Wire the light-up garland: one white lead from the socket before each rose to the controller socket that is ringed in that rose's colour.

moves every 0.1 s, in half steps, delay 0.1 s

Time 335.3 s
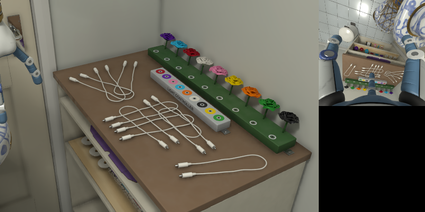C533 R430608416500600500468500595142t500418647i571541647m429541647e356539450

hold
B503499502
B510498507
B519496515
B528494522
B536492528
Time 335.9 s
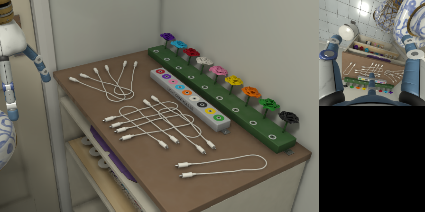C533 R436608419500600500466500594142t500418647i571541647m429541647e360539450

B542491533
B545490535
B546490536
B544490535
B541491532
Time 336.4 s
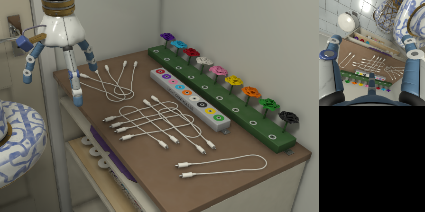C533 R462608432500600500454500589142t500418647i571541647m429541647e381539454

B535492527
B528494521
B519496515
hold
hold
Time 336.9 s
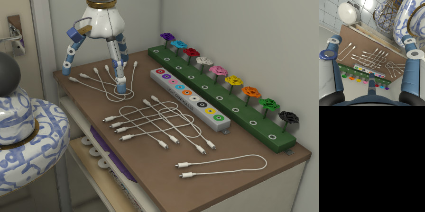C533 R478608443500600500447500585142t500418647i571541647m429541647e398539458

hold
hold
hold
R510518516494498495500t500504500i496498500m504498500
R519538534486498489500t500510500i492495500m508495500
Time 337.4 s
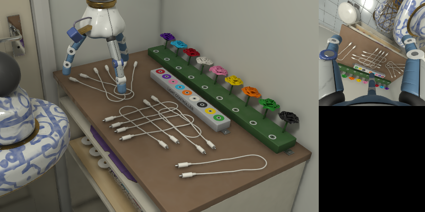C533 R478608443500600500447500585142t500418647i571541647m429541647e398539459

R530560555478496482500t500512500i490494500m510494500
R537574566474496479500t500510500i491495500m509495500
R540580571472494477500t500507500i491495500m509495500
R542582572470494476500t500505500i491495500m509495500
R542584572470494476500t500505500i491495500m509495500
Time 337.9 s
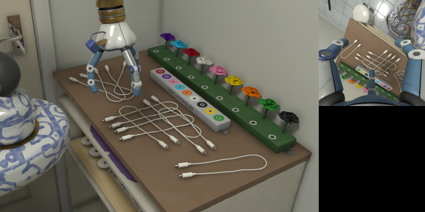C533 R487626457516596478446527580114t500434647i556532647m444532647e399539460

R542586572470494476500t500506500i491495500m509495500
R543588571472494477500t500507500i491495500m509495500
R543590568472496477500t500508500i490494500m510494500
R545594562474496479500t500508500i490494500m510494500
R546598555475494480500t500508500i490494500m510494500
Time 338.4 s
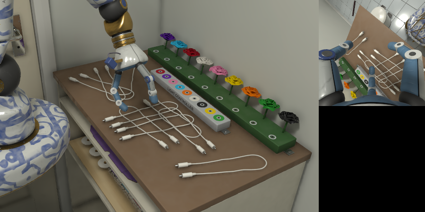C533 R497646473533584457450554568089t500443647i544525647m456525647e425540467

R543602542480494484500t500508500i490494500m511494500
R540602527484496485500t500508500i489494500m511494500
R531584510489498488500t500511499i489494499m511494499
R520560498t500512499i489493499m511493499
R509530495t500512500i489493500m511493500
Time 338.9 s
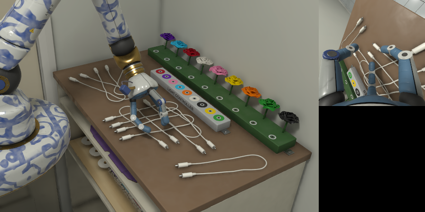C533 R508672481544570444456572555052t500459647i527515647m474515647e456556484

Rt500512500i491495500m509495500
Rt500512500i495498500m505498500
Rt500512500i497499500m503499500
Rt500503499i494497498m506497498
Rt500512494i481489489m519489489
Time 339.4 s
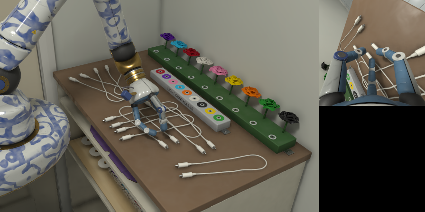C533 R509675481545570444457572555026t500476647i517510647m483510647e459558486

Rt500509500i499499500m500499500
Rt500521495
Rt500527484
Rt500530473
Rt500525473m499501501
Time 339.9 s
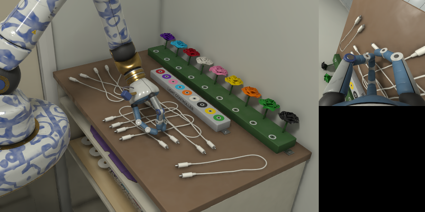C533 R509675481545570444457572555005t500500639i513507646m486508646e459558486

Rt500518477
hold
Rt500504490
hold
Rt500499495
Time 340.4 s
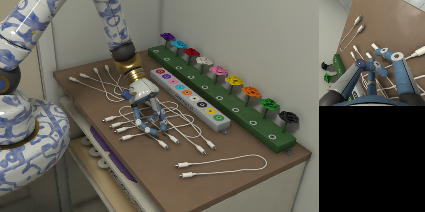C533 R509675481545570444457572555025t500529604i514508646m485508647e459558486

Rt500499496
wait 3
R501500496
R503500490t500500501
R504498488500498500500
R503498490t500500501
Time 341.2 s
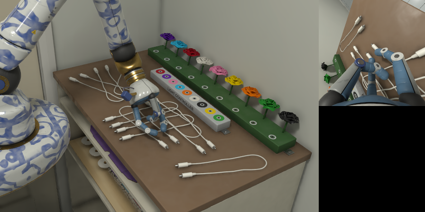C533 R509675480545570444457572555025t500528600i514508646m485508647e459558485

R502498488498498499500t500500501
R503500487t500501502
R503502487499498502500
R502504488
R502506491500498500500
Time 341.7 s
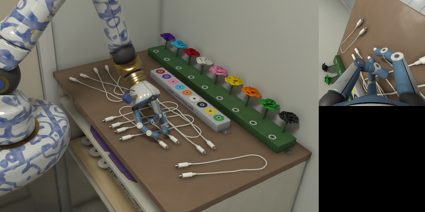C533 R510675477546569444456572553025t500529602i514508646m485508647e458558484

R501508496
R501510498
R500512500
R499512502
R499512502
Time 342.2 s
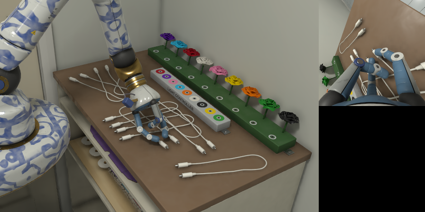C533 R510677476546569445455572553026t500529602i514508646m485508647e460559485

R500512500
R500510500
R500510500
R499512502
R499512502
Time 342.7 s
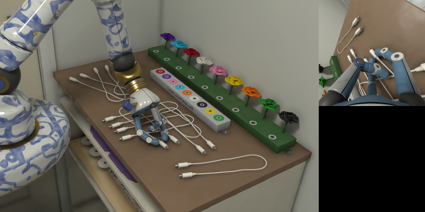C533 R510680476546569445455572553026t500529602i514508646m485508647e462561486

R500510500
R500506500
Ri501502501m500502500
R501498498i502504501m499504500
Ri502506502m499506501
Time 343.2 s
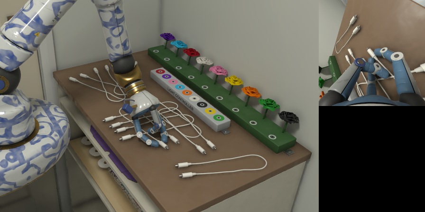C533 R510682476546569445455572553024t500529602i514507646m485507646e463562487

Ri502506502m499506501
Ri503506502m498506501
Rm498505502
Ri504505502m498504502
Rm498502503
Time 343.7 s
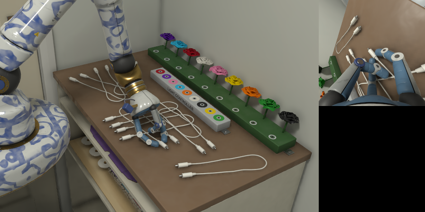C533 R510681476546569445455572553026t500529603i514509647m485510646e463562487

Ri483490492m515491494
R498504499i482489490m518488488
hold
Ri488498494m515496491
Ri488501495m513501494
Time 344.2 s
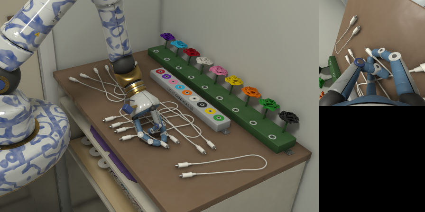C533 R510682476546569445455572553017t500529603i511501644m489501643e463562487

hold
Rm512501495
hold
hold
hold
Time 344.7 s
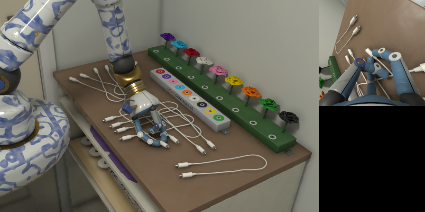C533 R510682476546569445455572553018t500529603i511503645m490502644e463562487

hold
hold
Rt500499499i482493488m520493487
Ri480492487
Ri480493487
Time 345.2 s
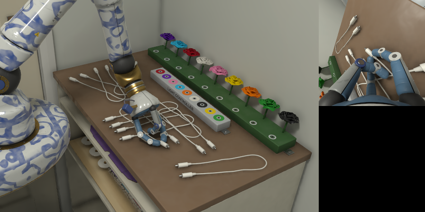C533 R510682476546569445455572553017t500528602i511501644m490501643e463562487

Rt500500501i480497489m518497489
hold
Ri481498490m518499490
hold
hold
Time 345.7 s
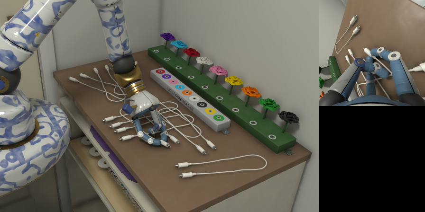C533 R510682476546569445455572553017t500528603i511499643m490499642e463562487

hold
hold
R502474504504502498500
R508446509509506495500
R518424522529514487500
R531418538547524477500
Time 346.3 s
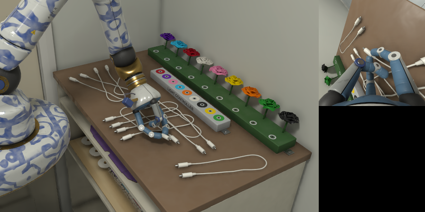C533 R511675477547571447459570558017t500528603i511499643m490499642e459558485

R541428548561530472500
R547444553567534474500
R550458556570536477500
R548468555570538480500
R546476555572538484500
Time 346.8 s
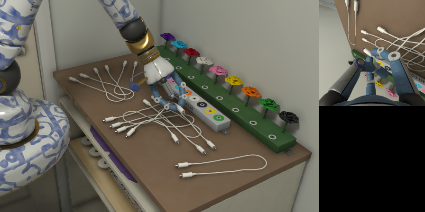C533 R523660492553581476496531595016t500528603i511499643m491499642e447548475

R547480556574538488500
R548484555573538492500
R550488556573536495500
R551492557575536499500
R552496560574536504500
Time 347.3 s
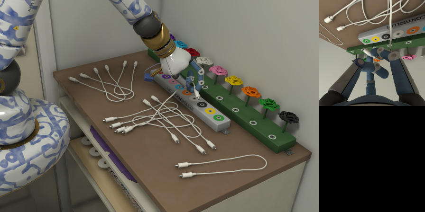C533 R536655507558581510530467589016t500528603i511499643m491499642e447548472

R556502561575536509500
R561508565574532511500e541534541
R568522565570530513500
R570534567562526512500
R559540548542516508500
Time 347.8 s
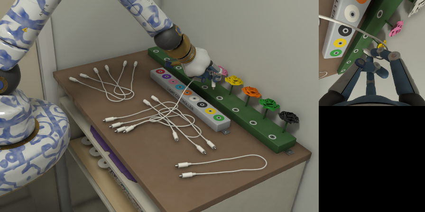C533 R552657525560569541556428540016t500528603i511499643m491499642e457555479

R539538529522506505500
R517524514
hold
R499502502500500500500
R498502499
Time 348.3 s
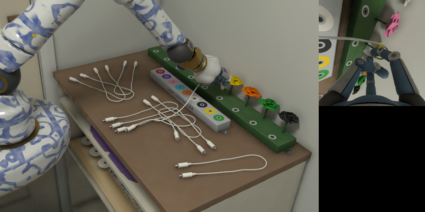C533 R559663531560564548560425526016t500528603i511499643m491499642e467564481

R498504499501502498500
R493512499508506493500
R490518497513510487500
R494526495511510486500
R497530495509508489500
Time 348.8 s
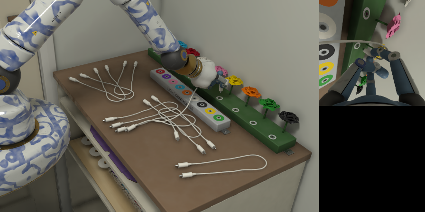C533 R558665530566558548557420519016t500528603i511499643m491499642e466565487

R498526496505504494500
R500518497
R500512500
R499510502
R497514500
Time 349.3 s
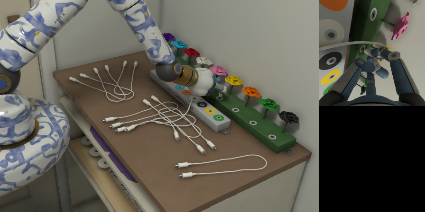C533 R558670529569553548554417514016t500528603i512499644m491500643e468569492

R498516499
R498518499
R500520500
hold
R501510498
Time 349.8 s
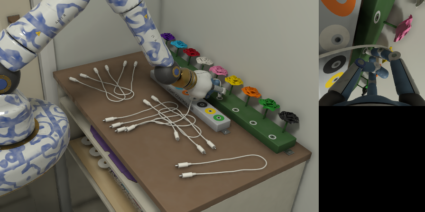C533 R557672529569553549554417514016t500528603i512499644m494506642e468571493

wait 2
R501510498
R501512498
R501514498
hold
R501512498
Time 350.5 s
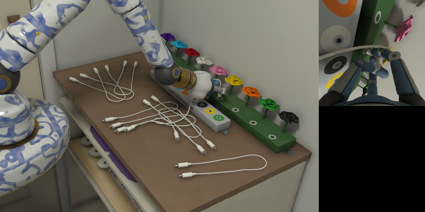C533 R557672529569553549553417514017t500528603i512499644m495507642e469571493

hold
hold
hold
R501510496
R502510494
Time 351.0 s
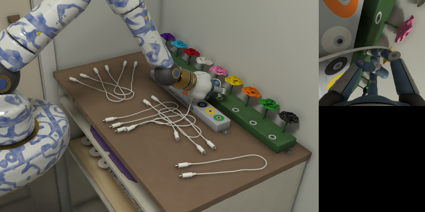C533 R557673529569553549553417514017t500528603i512499644m495508642e469571493

R502512494
R502512494
hold
R502510494
R501510496
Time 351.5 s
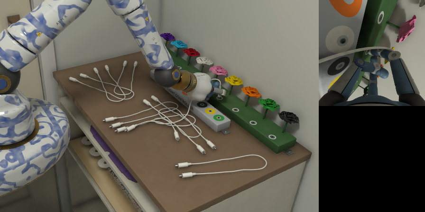C533 R557674529569553549554417514017t500528603i513498644m496508642e469572493

R501508496
hold
hold
hold
hold
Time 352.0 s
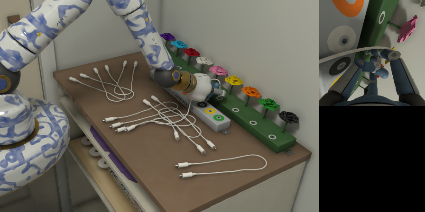C533 R557674528569553549554417514017t500528603i513498644m496507642e469572493

Rt500500499i499502498m497501500
Ri509506499m491506499
hold
Rt500500501i510505498m490506500
Rt500500501i506502500m495503502
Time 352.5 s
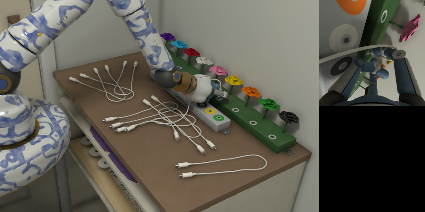C533 R557675528569554548554417515027t500528602i520503643m489512641e470572493

Ri498503503m498499504
Ri494503504m500496504
Rt500500499i493503503m500496503
Ri494502502m501497502
Rt500500499i492503501
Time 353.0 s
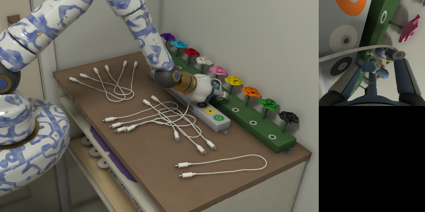C533 R557675528569554548554417515028t500528602i518507646m485510646e470572493

Ri491502501
Ri492501500
Rt500500501i495499498
Ri499496496
Ri506495497
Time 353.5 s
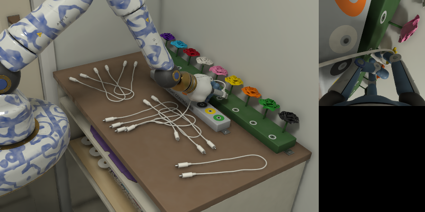C533 R557675528569554548554417515024t500528602i511511648m486509647e470572493

R500500500i510494497
R499488502i511494498
R495474503i506499500
R495470503i498503502
R495478503i494505503
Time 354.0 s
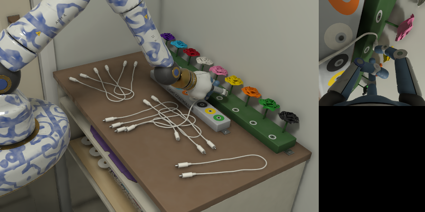C533 R556671528569554548554417515029t500528602i522503644m486509647e468570492

R499486502i494504502
hold
hold
Ri499500500
Ri493496500m506496500
Ri481489488m519488488
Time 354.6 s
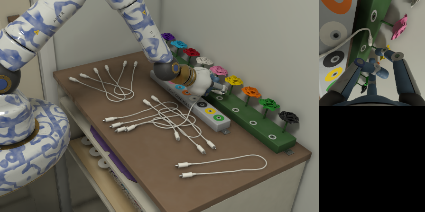C533 R556669529569554548554417515026t500528602i516508647m486509646e467568491

Ri481489488m519488488
Ri483491487m516490487
Ri484494487m515494487
hold
Ri484497488m516496488
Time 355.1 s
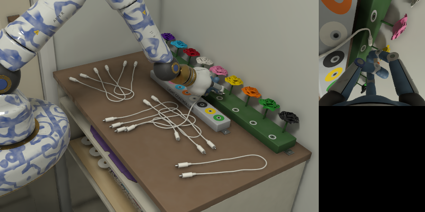C533 R556669529569554548554417515011t500528602i505496639m495497639e467568491

Ri484498488m516497488
Rt500500499i484498487m516498487
hold
Ri483499487m516498487
Ri483499487m516498487
Ri483499487
Rt500500501i494505502m505505503
Ri508513509m492512509
Ri509513509m491512509
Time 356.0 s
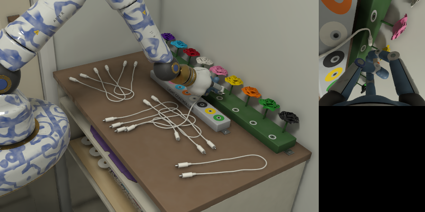C533 R556669529569554548554417515011t500528602i506497639m494498639e467568491

Ri508509506m492508506
Rm495504503
Rt500500499
hold
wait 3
R491480498491494495500t500500501
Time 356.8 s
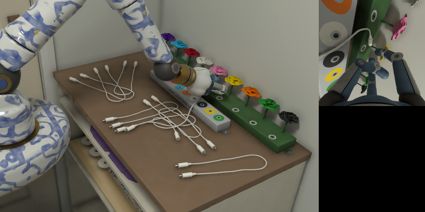C533 R556669529569554548554417515025t500528601i515508647m485508646e467568491

R484462495476488488500
R483458496457478483500
R486466501441470478500
R492474507435466476500
R492480509432464476500
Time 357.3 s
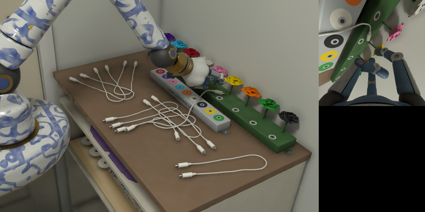C533 R553662528569559543540420545026t500528602i515508647m485508646e458562494

R497486510432462479500
R498490512434462480500
R500490513433462481500
R499492514433460484500
R500494513433458487500
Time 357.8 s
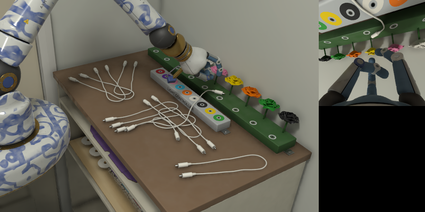C533 R552659530568567529507454589025t500528602i515508647m485508646e450561502

R501496511435458488500
R500496513435456491500
R500496516434456493500
R503496513434456496500
R500502513434454498500
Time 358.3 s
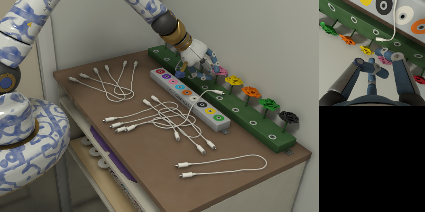C533 R552658533567573513467513594026t500528602i515509647m485508646e454560497

R500506513435454501500
R500510513436454502500
R500516513437452505500
R499524514438454506500
R500534510452466505500
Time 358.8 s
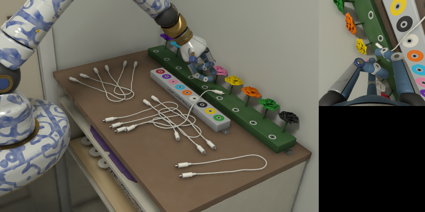C533 R552660537564577495433559544026t500528602i515509647m485509646e460565497

R501538508471478505500
R500524503486490501500
hold
R498500499500500500500
hold
